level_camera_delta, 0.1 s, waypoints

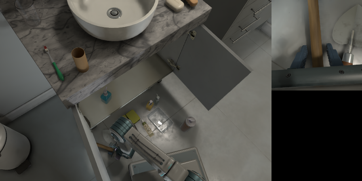R -99 1470 236, -54 82 18, 31 0 95, 42. Camera 1496, 5 90 43, 100 -5 0

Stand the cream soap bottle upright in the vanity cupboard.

R500470500500500500500
